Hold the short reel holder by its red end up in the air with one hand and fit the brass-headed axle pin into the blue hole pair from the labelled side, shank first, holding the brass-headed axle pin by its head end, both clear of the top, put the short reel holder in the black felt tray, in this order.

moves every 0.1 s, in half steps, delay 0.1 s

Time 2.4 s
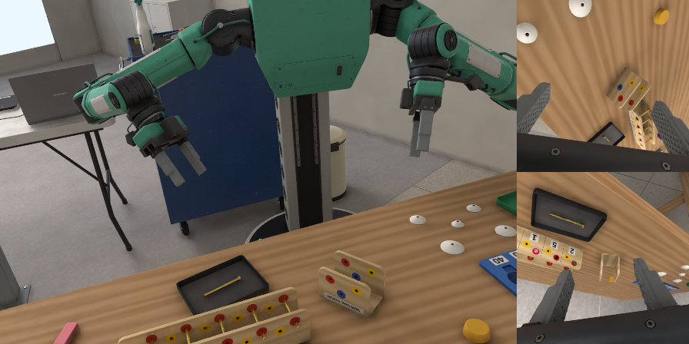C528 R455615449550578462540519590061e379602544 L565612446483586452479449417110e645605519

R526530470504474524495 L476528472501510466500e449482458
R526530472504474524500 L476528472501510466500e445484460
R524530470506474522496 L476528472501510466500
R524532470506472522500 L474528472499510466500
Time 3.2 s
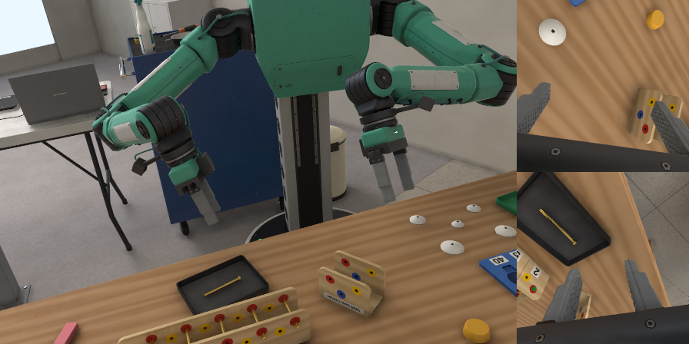C528 R465629435533593485496518598043e398607520 L554625433520586454445471421110e625594504

R524530468504472524495 L474526470501510466500e432466473
R522530468504474522500 L474526472502510468500e430472477
R522528468504474522496 L476522474502510468500e430470481
R522528470504474522500 L480516477500508472500
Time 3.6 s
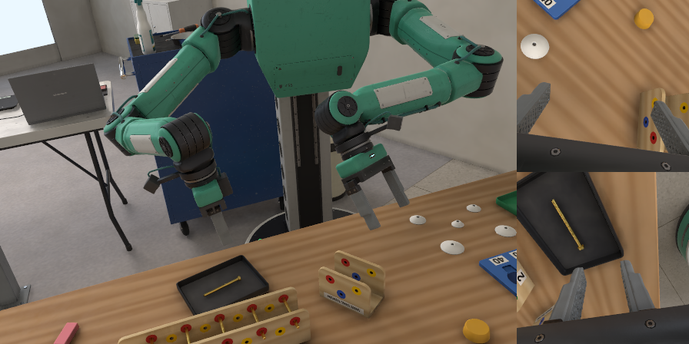C528 R470636428519598494473511596034e409606508 L548631426539579453434489426110e611586498

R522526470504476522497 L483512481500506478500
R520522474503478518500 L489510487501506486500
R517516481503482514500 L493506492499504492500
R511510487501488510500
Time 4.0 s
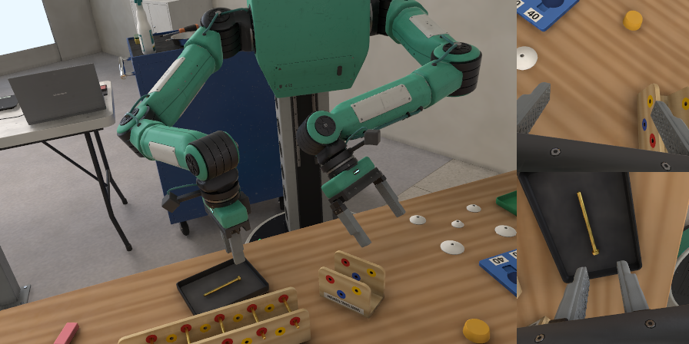C528 R474643421505600500455503589031e420603499 L545634421549573452430500429110e599583495

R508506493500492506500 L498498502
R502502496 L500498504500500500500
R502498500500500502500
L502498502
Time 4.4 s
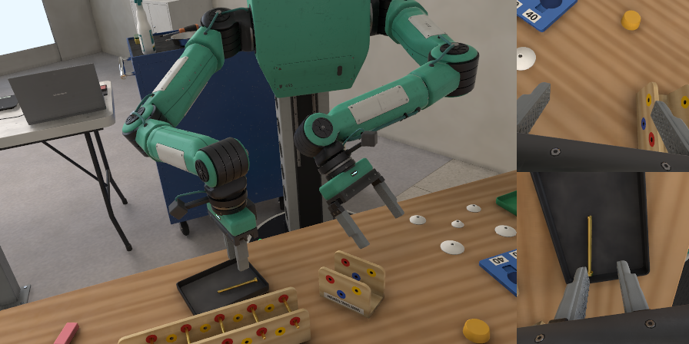C528 R475644419500600501450500587031e425602497 L544634421549572451429500429110e598583495

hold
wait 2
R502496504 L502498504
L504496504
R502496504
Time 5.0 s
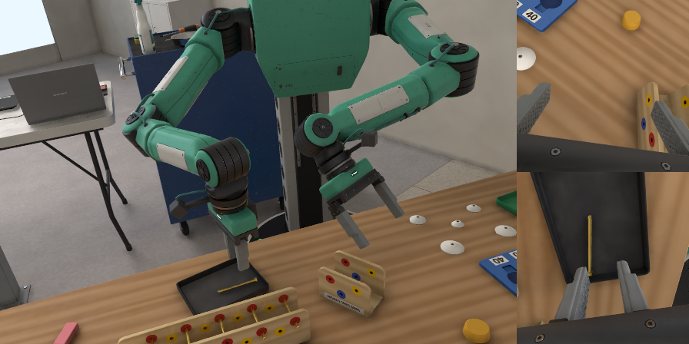C528 R475644419500600501451500587031e425602497 L545634421549572451429500429110e598583495

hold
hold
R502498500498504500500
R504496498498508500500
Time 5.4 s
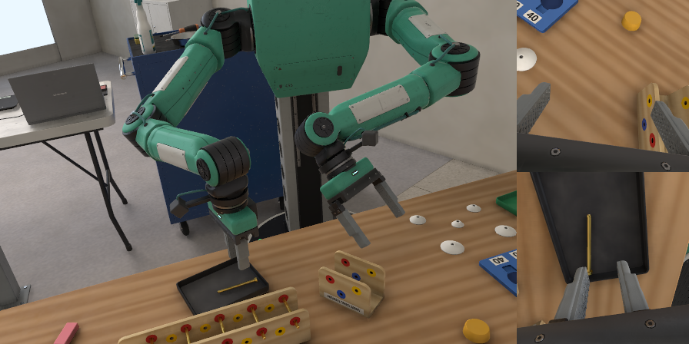C528 R475644419500600500451500587031e425602497 L545634421549572451429500429110e598583495

R508496493500516500500
R511498487500522500495
R513506487498522500500
R511516491498518500490
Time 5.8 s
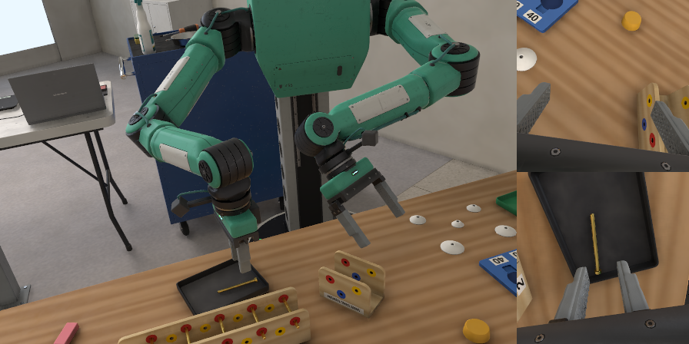C528 R477644417500600500463500593026e427602496 L545634421549572451429500429110e598583495

R508526497500512500500 L500498504
R506532502
R504532502
R504528502
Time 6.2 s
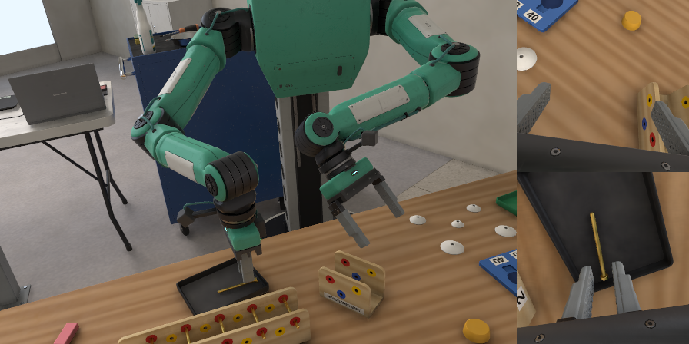C528 R478651416500600500470500595021e429604495 L545634422549572451429500429110e598583495

R504520504
R502510504498500500497 L502498502
R500502502
hold
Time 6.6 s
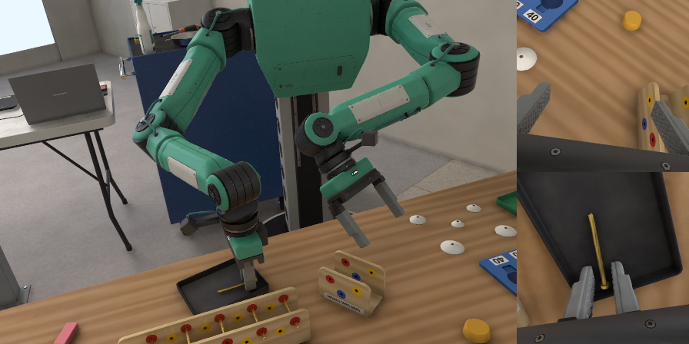C528 R478655416500600499470501595018e430606496 L545634421549572451429500429110e598583495

hold
hold
R502498502
hold
hold
R502496502500500502482
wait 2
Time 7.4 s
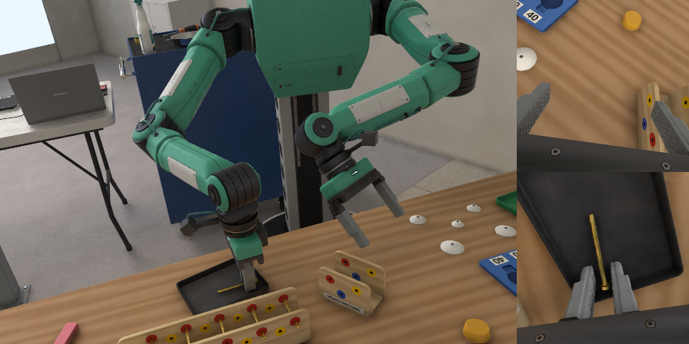C528 R478655416500600499470501595006e430606496 L545634421549572451429500429110e598583495

hold
R500498502
R496496502
R490496501
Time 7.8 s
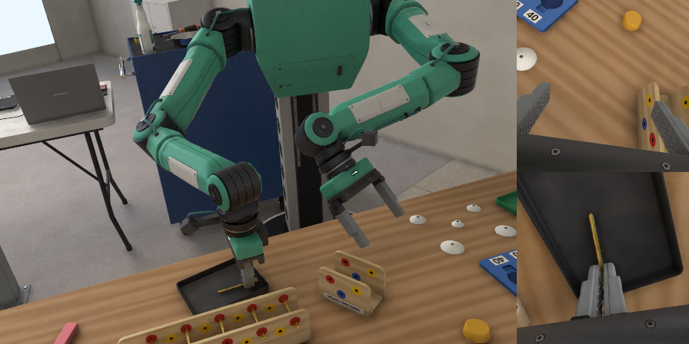C528 R478655416500600499470500595004e430606496 L545634421549572451429500429110e598583495

R484496497
R479496494
R482498495
R490500499500502500515
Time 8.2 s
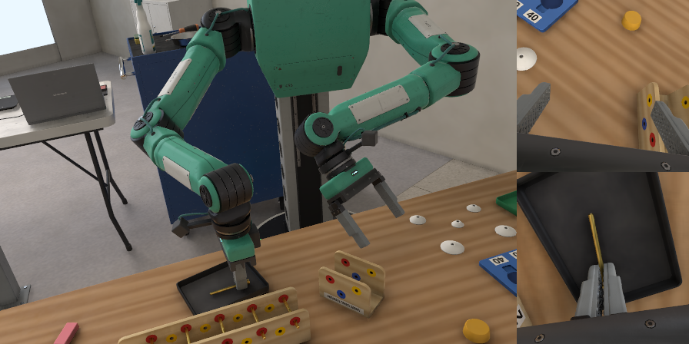C528 R474655414500600499470500595004e429605496 L545634421549572451429500429110e598583495

R496500502
R500498502500500500500
hold
R504496504
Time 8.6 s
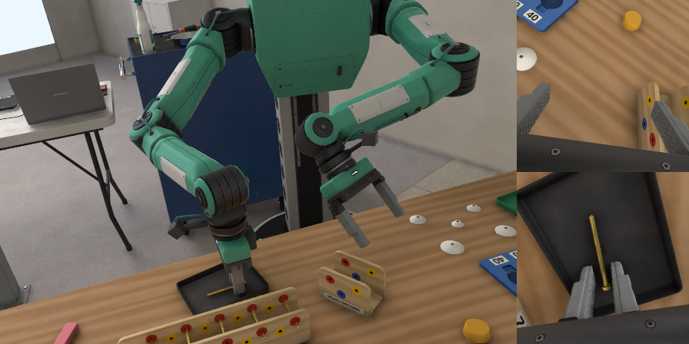C528 R473655414500600500470500596019e428605496 L545634421549572451429500429110e598583495

R513498507
R523498510
R527498510
R525496508
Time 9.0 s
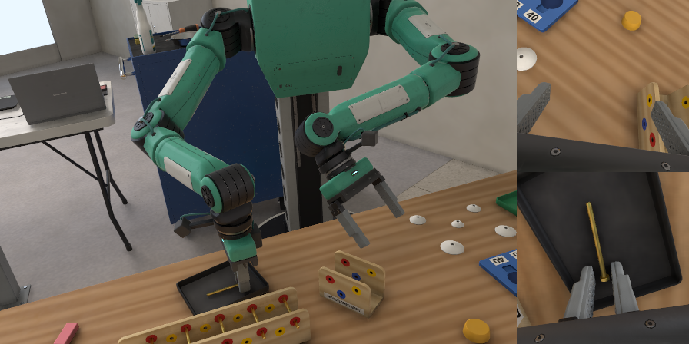C528 R476655415500600499470500596019e429606496 L545634421549572451429500429110e598583495

hold
R504498504
hold
hold
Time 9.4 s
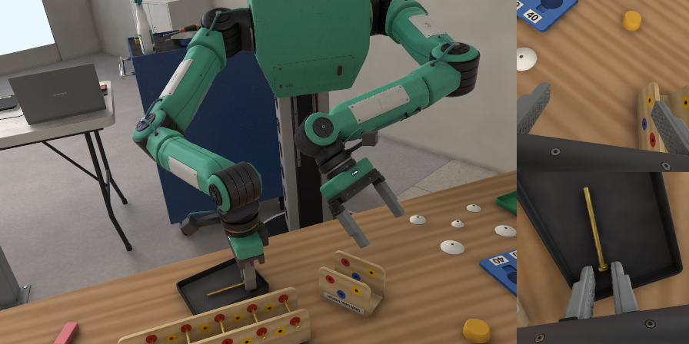C528 R479655416500600500470500596019e430606496 L545634421549572451429500429110e598583495

R504496502
R504496502500500500481
hold
hold
hold
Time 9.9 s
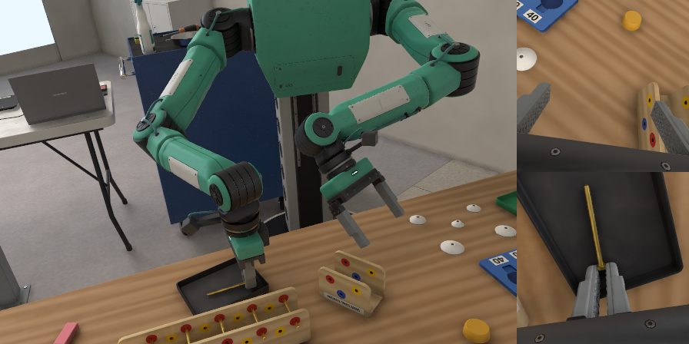C528 R479655416500600500470500596008e430606496 L545634421549572451429500429110e598583495

hold
R502492504e510506499
R502486504
R502478502
R500470500500496500500
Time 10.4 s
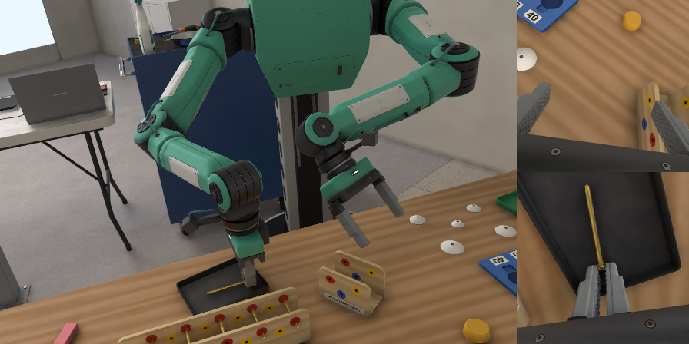C528 R479654416500600500470500596008e431607496 L545634421549572451429500429110e598583495

R496466500498492496500
R494466502498488494500
R490472501497480492500
R488476499495474488500
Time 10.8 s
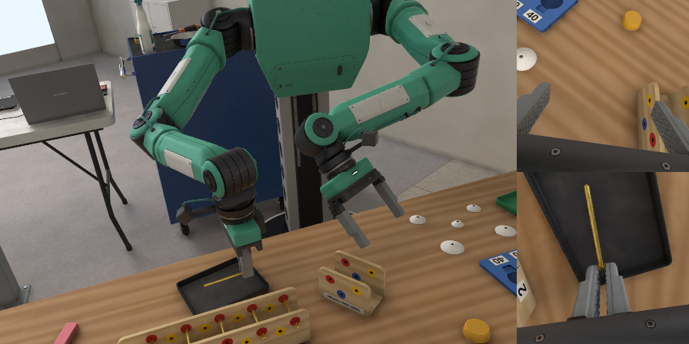C528 R478647416502600499465502594008e428604496 L545634421549572451429500429110e598583495

R486482499495470486500 L496496502
R482486499495468486500 L486496501e482486497
R484486499495466486500 L472494500e468478496
R482486501495466486500 L460492497
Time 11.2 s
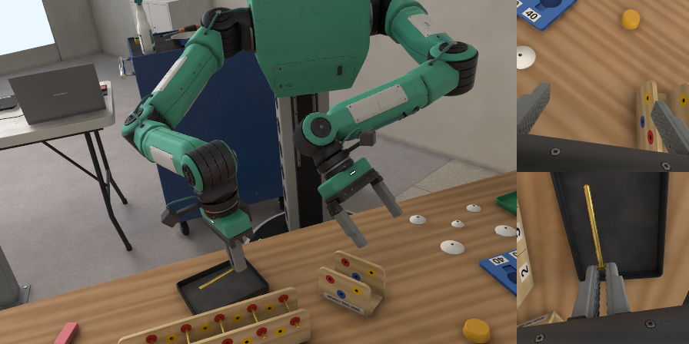C528 R474643415514599497443511581008e422603498 L543634421549572451429500429110e594580495

R484486501495466484500 L446494496
R484486499495466484500 L433496495
R482486499495466486500 L429498495
R484484501495468486500 L431502495
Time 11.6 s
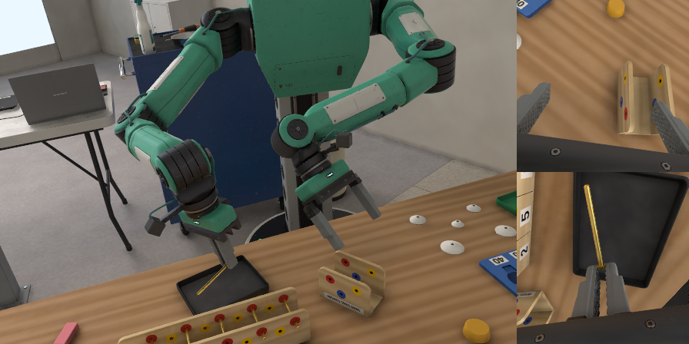C528 R471641415525597498427520565008e418602500 L531633420549572451429500429110e583579495

R484484501495468486500 L442502496
R482486501493466486500 L454502499498502500500
R484486501493466486500 L470500500
R486486503495468486500 L482500501
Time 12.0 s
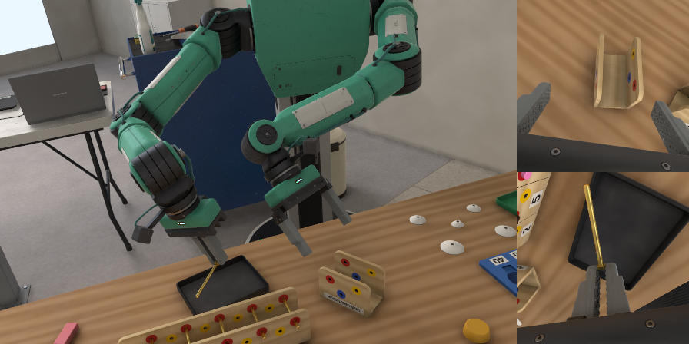C528 R466638414537593502415533540008e416601501 L517634418549572451429500430110e566580498

R488486503497474488500 L494498500
R490488501497478492500
R492490503498484494500
R496494502498490496500
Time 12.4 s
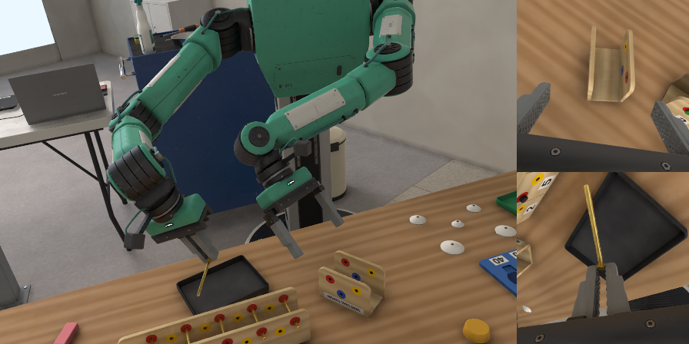C528 R463636414543590507411540524008e416600500 L515634418549572451429500430110e564580498

R498496502
hold
hold
L506504500
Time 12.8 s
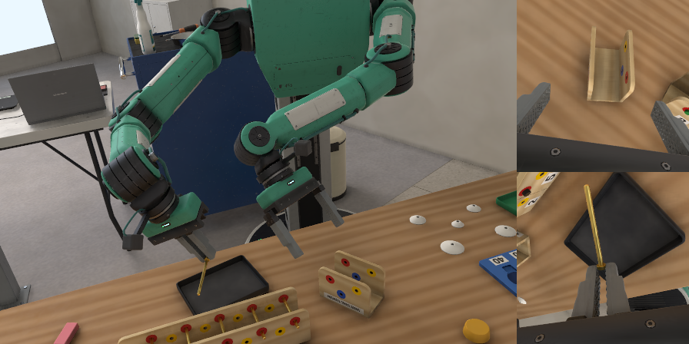C528 R462635414544589508411542519008e416599500 L515634418549572451429500430110e564580498

L510512495
L515522491
L519528487
L523530482500498500500
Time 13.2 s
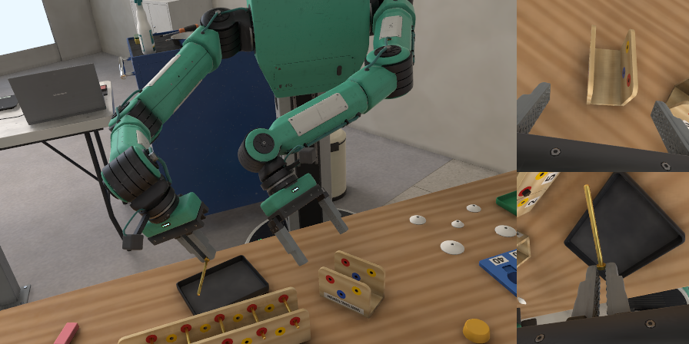C528 R462635414544589508411542519008e416599500 L517638416549572451429500430110e565582498

L521528482
L519524485
L519522487
L515516491
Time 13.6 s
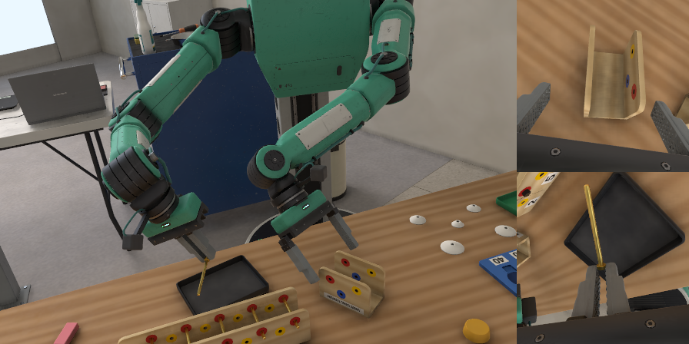C528 R462635414544589508411542519008e416599500 L521645412550572451430500429110e563585499

L510508495
L506502500
hold
hold
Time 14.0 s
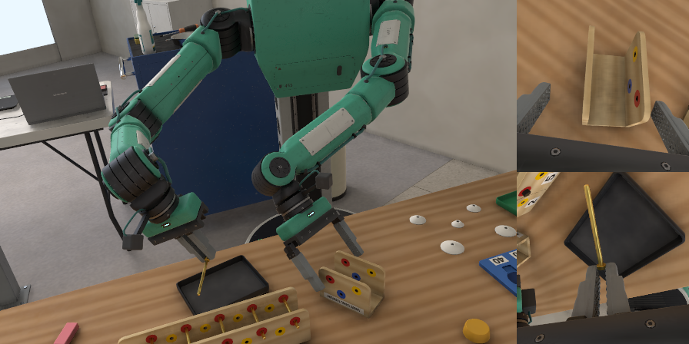C528 R462635414544589508411542519008e416599500 L523647410550572451430500429110e563587500

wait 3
L502496504
hold
hold
L502498504500500500460
L502498504500500500460
L502498504500500502460
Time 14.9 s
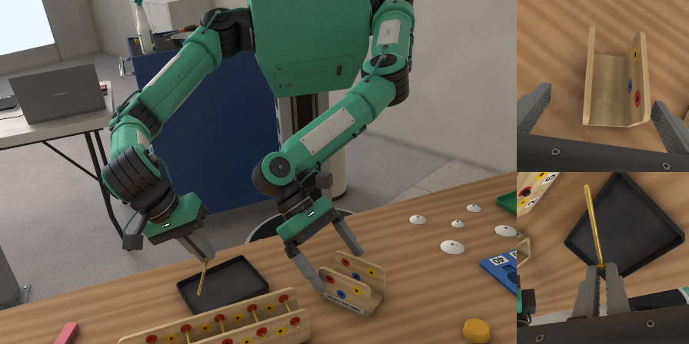C528 R462635414544589508411542519008e416599500 L523647410550572451430500429097e563587500

L502496504498500502460
L504496504498500500460
L502496504500500500490
L502496504500500500490
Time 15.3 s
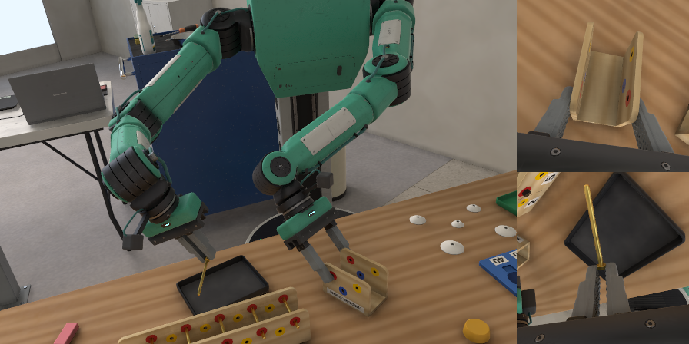C528 R462635414544589508411542519008e416599500 L523647410549572451429500429060e564587499

L502490502500500500490
L502480502
L502464504
L502450504
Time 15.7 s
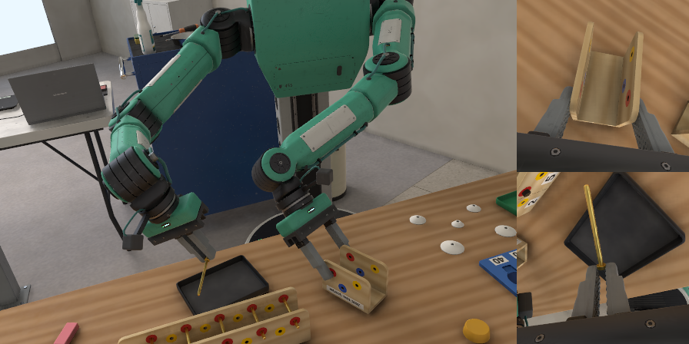C528 R462635414544589508411542519008e416599500 L523644410549572451430500429060e564585499

R505496508 L502438506500502500500
R507496512498498498500 L503434510500506500500e523474490
R512494521498494498500 L505442514500512500500
R518494529500492496500 L503454518500518500500
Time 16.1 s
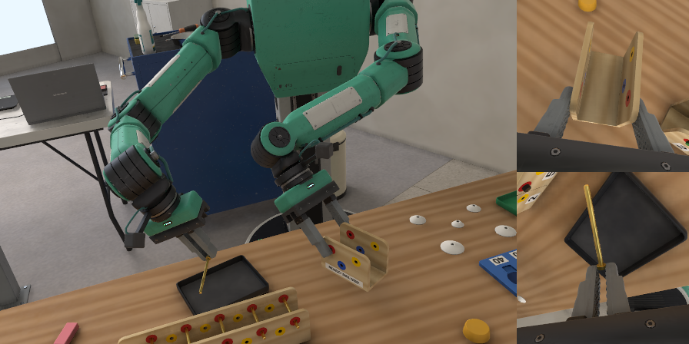C528 R463635416544589508411543518008e415600501 L523631411547572449427500432060e569579497

R525494538500490494500 L504470524502524500500
R527492546498486494500 L504482530502530502500
R530490550498486494500e489520517 L505490534502534502500
R530492554498486494500e491524517 L507494536504536502500
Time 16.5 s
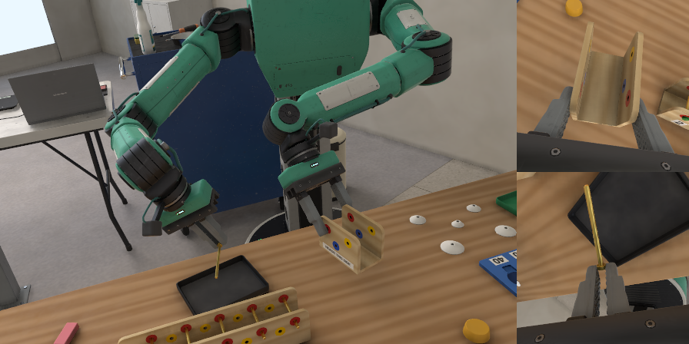C528 R468634424547588510412546509008e412602504 L523626417535573441414500448060e583575494

R530492552498484494500e491518517 L505496536504536502500
R530492552499484492500 L503496536502536502500
R530492552499486492500 L503496536502536500500
R530492552498486494500 L505496536504536500500
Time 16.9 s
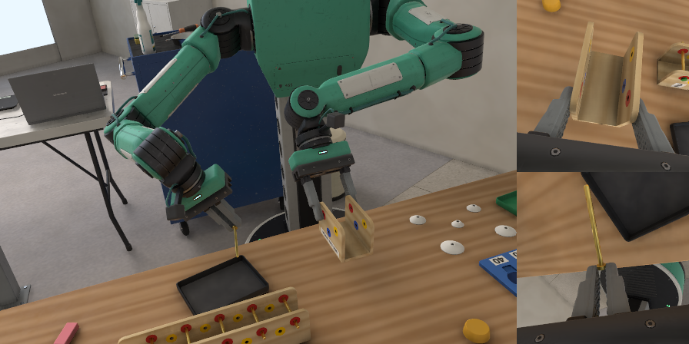C528 R475633435550585514414551499008e409607509 L524625424517575435403500474060e599573494

R532490554498484494500 L505494536504536502500
R532490552498484494500 L505494536502536502500
R530492552500486494500 L503494538502536500500
R530492552499486492500 L503494538504536500500e549502512
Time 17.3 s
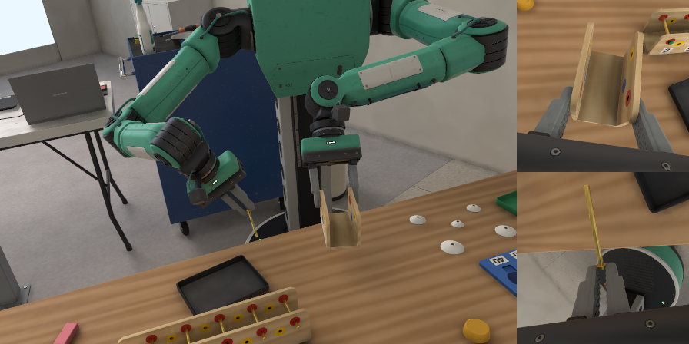C528 R482631447552584518417554488008e406609513 L525624432498576435400500502060e612571496

R530492552497486492500 L503496538504536500500e545504513
R530490552498484494500 L505496540502536500500e547500515
R530492552498484494500 L505494540502536500500e543498515
R530492552498486494500 L505494540504536500500
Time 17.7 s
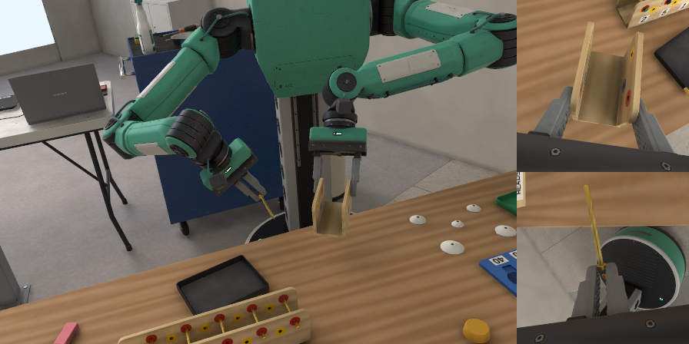C528 R488630458553581523422558477008e404612516 L525624440481577440405500530060e623571499

R530492552498486494500 L505496540504536498500
R530492552500484494500 L505496540502536498500
R530492552499484492500 L505496540502536500500
R530492552497486492500 L507494540504536500500
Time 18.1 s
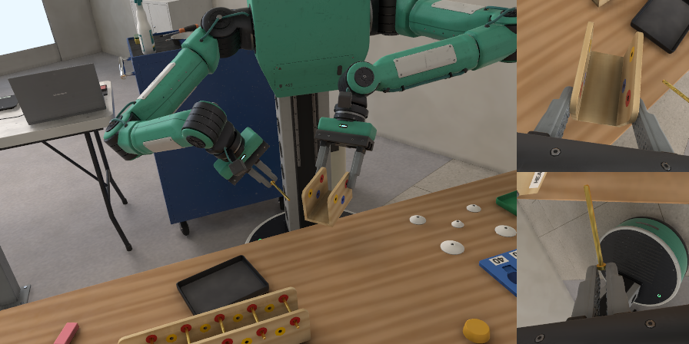C528 R494629469554579528428561468008e404614518 L526623449466579449417500556060e632569503

R530492550498486494500 L505494540502534498500
R528492548498486494500 L505494540502532498500
R523492542498488496500 L505496534502528498500
R519494535500490496500 L504496526502524500500
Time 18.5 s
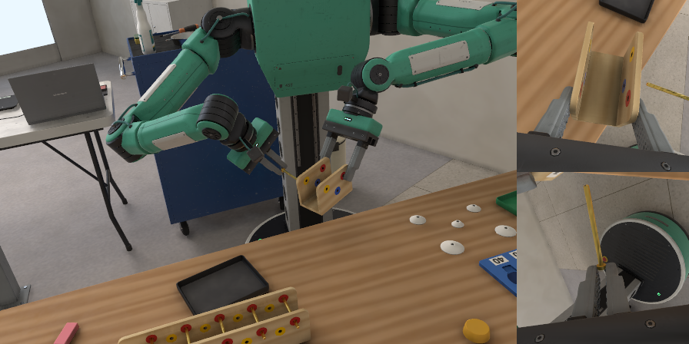C528 R501627480555577532434563459008e404616519 L527622457455581461434500575060e639568506

R514496525500494496500 L503496520502516500500
R509496515500496498500 L503496514500510500500
hold
hold
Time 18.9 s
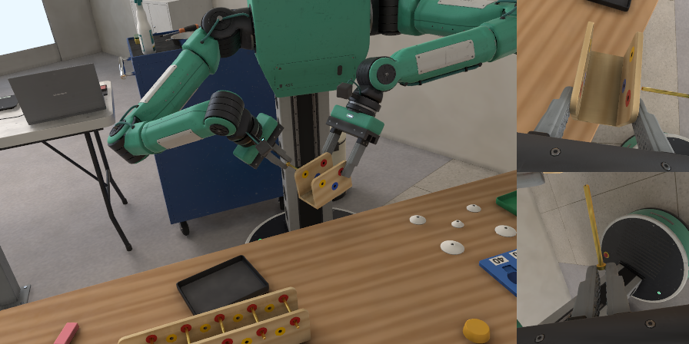C528 R503627484555576534437565456008e405617520 L527622461451581467443500582060e642567508

hold
L500498502500500500500
hold
R504496502
R506494500498502500500
R510494497498502498500
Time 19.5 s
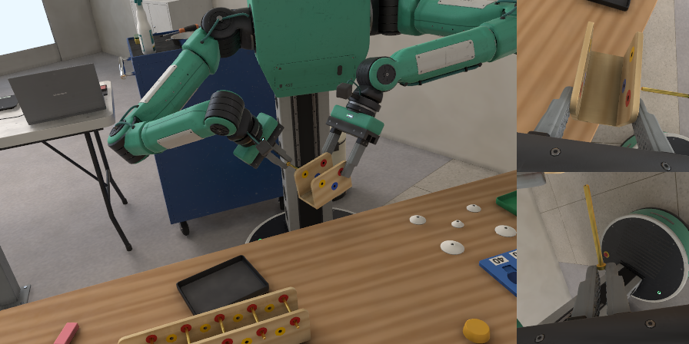C528 R503627484555576534437565456008e405617519 L527622460452581467443499582060e642567508

R512492495498502498500
R510494493
R508498495
R504498500
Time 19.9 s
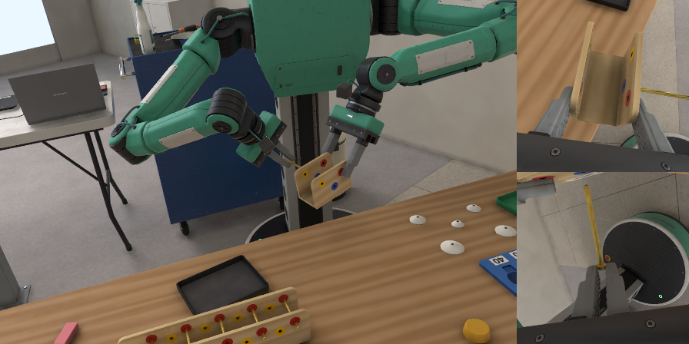C528 R505626482556576533437564456008e406617518 L527622460452581467443499582060e641567508

hold
hold
hold
R502498500
R504498496500502500500
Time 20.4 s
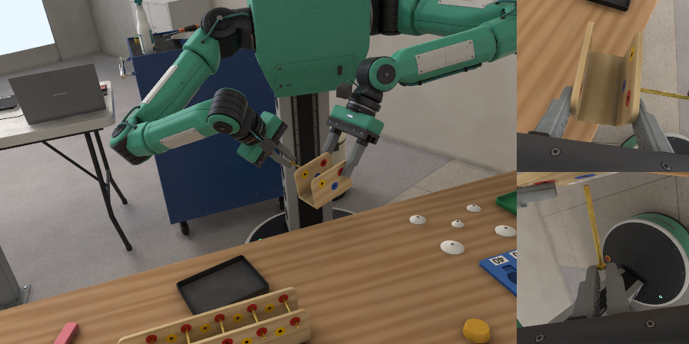C528 R506626482556576533437564456008e407617518 L527622460452581467443499582060e641567508

R508498493
R507498491
R505498492
R506498494
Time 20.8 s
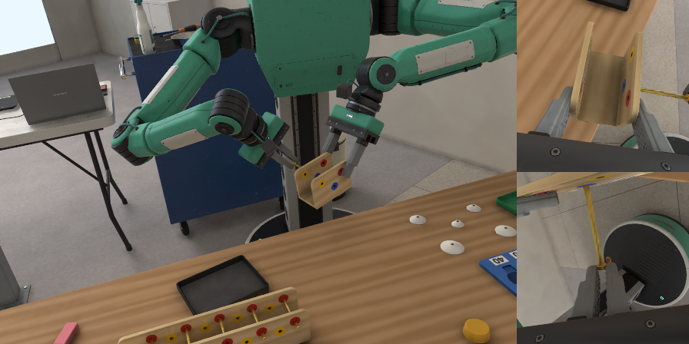C528 R507626480556576532437565457008e408617517 L527622460452581467443499582060e641567508

R508498493
R508498493
R508498493
R506498494
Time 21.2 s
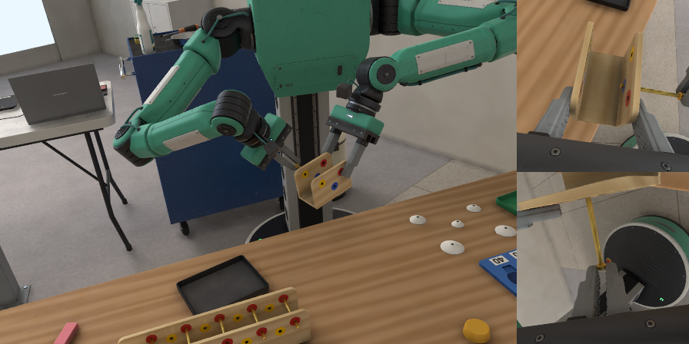C528 R508626478556576532437565457008e410617515 L527622460452581467443499582060e641567508

R506498494
R506498494
R508498493
R508498493
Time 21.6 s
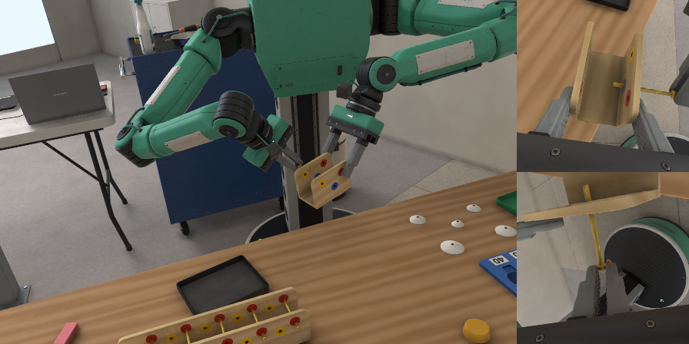C528 R509626476556576532437565457008e411617514 L527622460452581467443499582060e642567508

R508498493
R508498493
R506498494
R506498494
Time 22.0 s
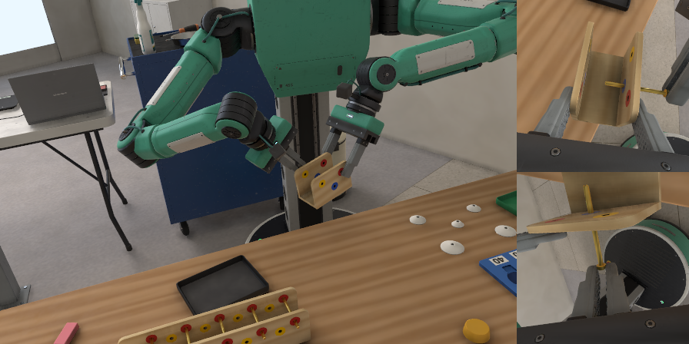C528 R511625474556576532437565457008e413617512 L527622460452581467443499582060e642567508

R506498494
R508498493
R508498493
R508498493
